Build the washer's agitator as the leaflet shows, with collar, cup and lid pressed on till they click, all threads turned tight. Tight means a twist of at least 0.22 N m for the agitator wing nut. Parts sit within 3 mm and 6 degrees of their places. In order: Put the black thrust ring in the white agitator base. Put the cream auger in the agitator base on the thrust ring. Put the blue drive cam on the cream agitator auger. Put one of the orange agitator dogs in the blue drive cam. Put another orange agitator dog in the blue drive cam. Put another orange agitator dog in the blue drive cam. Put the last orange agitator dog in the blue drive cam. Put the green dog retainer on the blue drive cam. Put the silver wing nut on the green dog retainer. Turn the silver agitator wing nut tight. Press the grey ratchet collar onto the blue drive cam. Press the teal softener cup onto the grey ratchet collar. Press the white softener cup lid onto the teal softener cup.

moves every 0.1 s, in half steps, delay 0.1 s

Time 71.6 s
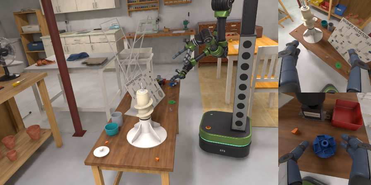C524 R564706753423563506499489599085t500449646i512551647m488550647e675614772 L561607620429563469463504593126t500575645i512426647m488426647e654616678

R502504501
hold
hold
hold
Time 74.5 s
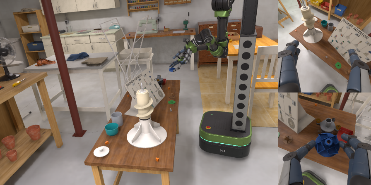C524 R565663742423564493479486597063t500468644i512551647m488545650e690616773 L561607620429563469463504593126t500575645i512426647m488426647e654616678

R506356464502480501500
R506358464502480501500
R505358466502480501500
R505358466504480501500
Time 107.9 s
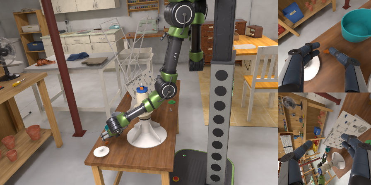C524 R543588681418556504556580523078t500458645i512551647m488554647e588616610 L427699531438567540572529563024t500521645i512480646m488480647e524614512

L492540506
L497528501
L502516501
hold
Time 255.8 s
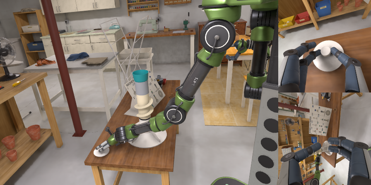C524 R633602600426556537560580499015t500483630i512516631m488516631e646631517 L421703511418556510531530590029t500524646i512470646m488486650e530622463

Lt500486495
hold
hold
hold
L506472500503500499500
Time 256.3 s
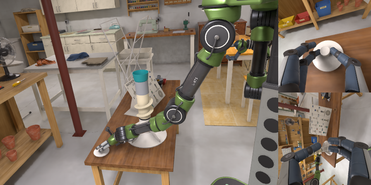C524 R633603600426556537560580499015t500483630i512516631m488516631e646631517 L421703511418556510531530590028t500522645i512470646m488485650e530622463

L512442502
L525404502505498498500
L535376502507496498500
L546360501507496498500
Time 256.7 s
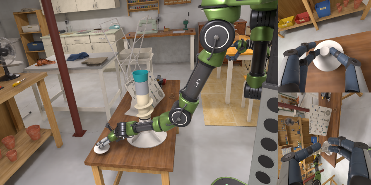C524 R633602600426556537560580499015t500483630i512516631m488516631e646631517 L423694512418557511531528591027t500521645i512470646m488484651e536625461

L550354502507496498500
L550352502506496496500
L549352504506496496500
L549352504506494496500
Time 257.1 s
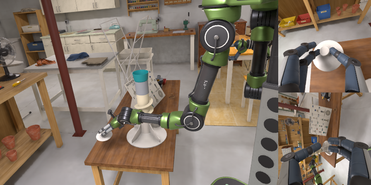C524 R633602600426556537560580499015t500483630i512516631m488516631e646631517 L430672512419558511530524592027t500521645i512470646m488484651e548629457

L551354507506494496500
L551354505506494494500
L551352505506494494500
L551354505506494496500
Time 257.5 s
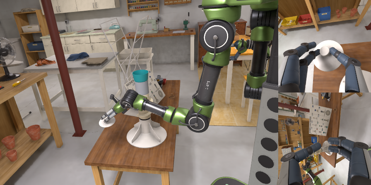C524 R633602600426556537560580499015t500483630i512516631m488516631e646631517 L438649513421560511528520594027t500521645i512470646m488484651e554630455

L551354505506494496500
L553354506503494497500
L556354509503492497500
L557356511503492499500
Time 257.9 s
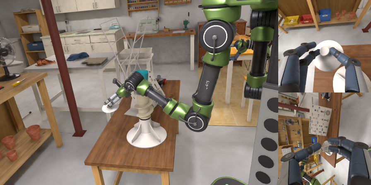C524 R633602600426556537560580499015t500483630i512516631m488516631e646631517 L446627514422562509525517595027t500521645i512470646m488484651e553630456

L560358516500492500500
L563362520499492502500
L567364525499492504500
L576370530499492504500
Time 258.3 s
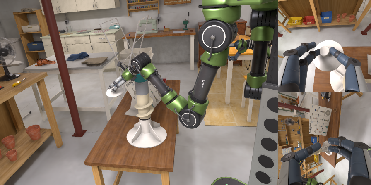C524 R633602600426556537560580499015t500483630i512516631m488516631e646631517 L455605517421561506521517596027t500521645i512470646m488484651e548628461

L585376536499492504500
L595388543499492504500
L606400549499494504500
L616420555497494503500
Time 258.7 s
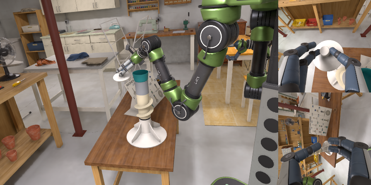C524 R633603600426556537560580499015t500483630i512516631m488516631e646631517 L468586523420560502516518597027t500521645i512470646m488484651e542624472

L625440560497496503500
L633464563494498504500
L637484562494500504500
L638502560492500506500
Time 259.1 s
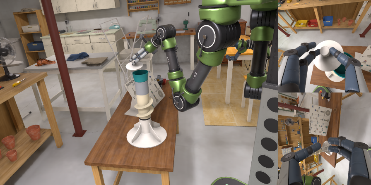C524 R633603600426556537560580499015t500483630i512516631m488516631e646631517 L487577533418558499514521597027t500521645i512470646m488484651e545621486

L637518558490502505500
L629532555490502503500
L617540549491502501500
L593540538492502499500
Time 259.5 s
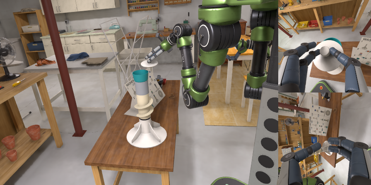C524 R633603600426556537560580499015t500483630i512516631m488516631e646631517 L508580543417556497514526595027t500521645i512470646m488484651e558621490

L567534525
L540522514
hold
L506504500
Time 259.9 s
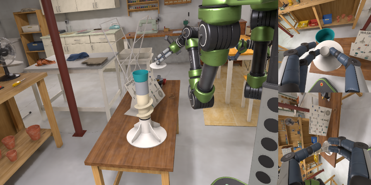C524 R633603600426556537560580499015t500483630i512516631m488516631e646631517 L519585547417556496515529594027t500521645i512470646m488484651e565622488

hold
L501500498
hold
L494498498
L465500497498500499500
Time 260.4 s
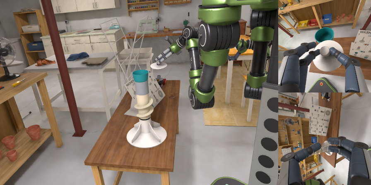C524 R633603600426556537560580499015t500483630i512516631m488516631e646631517 L519586548417556496515529594027t500521645i512470646m488484651e566623488

L430502495496500501500
L402504496494500500500
L387504495492500499500
L386506494492500499500
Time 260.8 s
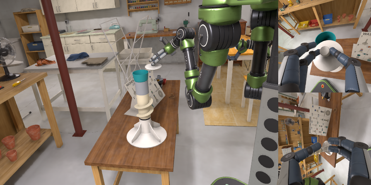C524 R633603600426556537560580499015t500483630i512516631m488516631e646631517 L509586547417556494515531594027t500521645i512470646m488484651e562622488

L392508495492500499500
L419516495
L451522496
L478528497
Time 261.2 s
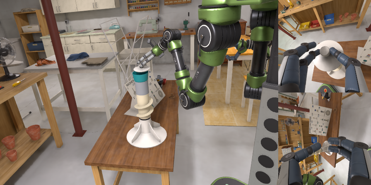C524 R633603600426556537560580499015t500483630i512516631m488516631e646631517 L493588547418556492515535592027t500521645i512470646m488484651e554621489

L493528496
L501526496
L503526497
L504526499
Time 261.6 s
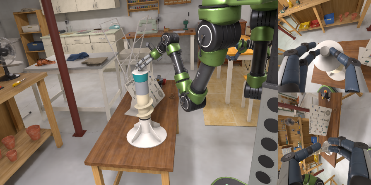C524 R633603600426556537560580499015t500483630i512516631m488516631e646631517 L492592547418556492515535592027t500521645i512470646m488484651e554622486

L505526498
L505524498t500501502
L503518497t500504504
L499506496t500507505
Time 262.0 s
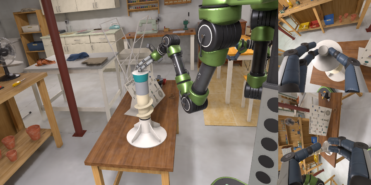C524 R633603600426556537560580499015t500483630i512516631m488516631e646631517 L492594547417555493515534593025t500518644i512470646m488481651e555623484

L498496495t500509505
L493486496t500511504
L492482497t500510502
L492484497
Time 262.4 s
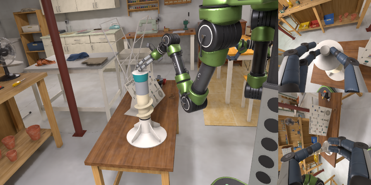C524 R633603600426556537560580499015t500483630i512516631m488516631e646631517 L492592546417556492515535593030t500524648i512470646m488485650e555623485

L496488501t500491494
Lt500486492
Lt500482491
Lt500478489
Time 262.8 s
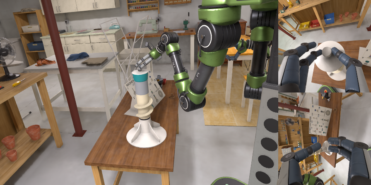C524 R633603600426556537560580499015t500483630i512516631m488516631e646631517 L491592546418556492515536592029t500525645i512470646m488488650e554622486

Lt500476490
Lt500476493
hold
Lt500506501m500503499
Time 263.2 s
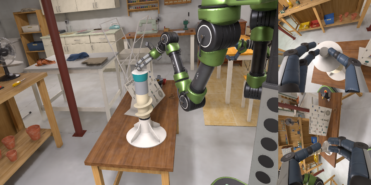C524 R633603600426556537560580499015t500483630i512516631m488516631e646631517 L491591547418556492515536592024t500516643i512470646m488481651e553622486

Lt500520499m500485500
Lt500517497m500485499
Lt500519497
Lt500507501m500494497
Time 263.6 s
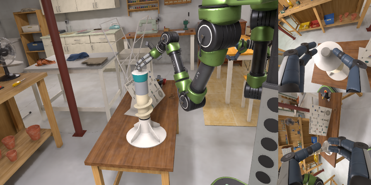C524 R633602600426556537560580499015t500483630i512516631m488516631e646631517 L491591547418556492515535592045t500532642i512470646m488470651e553622487

Lt500502503m500500497
Lt500498504m500502497
hold
Lm500501499
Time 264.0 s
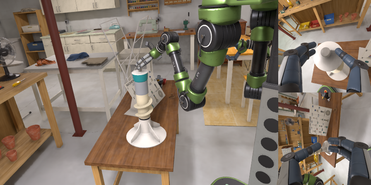C524 R633603600426556537560580499015t500483630i512516631m488516631e646631517 L491591547418556492515535592050t500536644i512470646m488469648e553622487

Lm500500499
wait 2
L505476498t500505500i500491500m500492499
L513454498t500511500i500484500m500485500
L540442499
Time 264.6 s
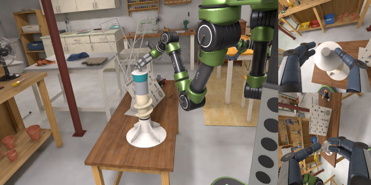C524 R633603600426556537560580499015t500483630i512516631m488516631e646631517 L491590547418556492515535592054t500538645i512467647m488466647e553622487

L571444503i500491500m500491500
L597454506
L606462507
L582476503
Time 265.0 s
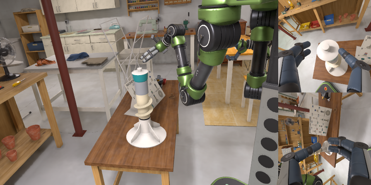C524 R633603600426556537560580499015t500483630i512516631m488516631e646631517 L502581548417556492515535592074t500546645i512455647m488455647e555619494

hold
hold
hold
L501498496
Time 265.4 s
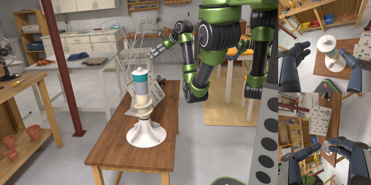C524 R633603600426556537560580499015t500483630i512516631m488516631e646631517 L510579549417556492515535592074t500546645i512455647m488454647e560618497

hold
hold
hold
hold
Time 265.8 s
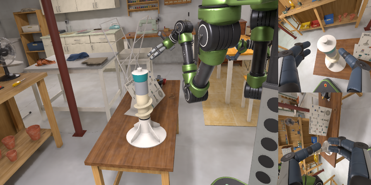C524 R633603600426556537560580499015t500483630i512516631m488516631e646631517 L510579549418556492515535592074t500546645i512455647m488454647e560618497

L499500497
hold
hold
hold
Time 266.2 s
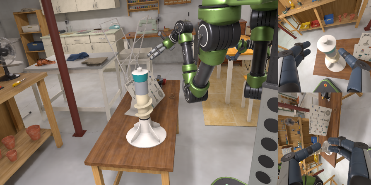C524 R633603600426556537560580499015t500483630i512516631m488516631e646631517 L510579549418556492515535592074t500546645i512455647m488454647e560618497

hold
hold
hold
hold
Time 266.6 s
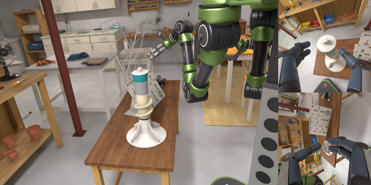C524 R633603600426556537560580499015t500483630i512516631m488516631e646631517 L510579549418556492515535592074t500546645i512455647m488454647e560618497

done
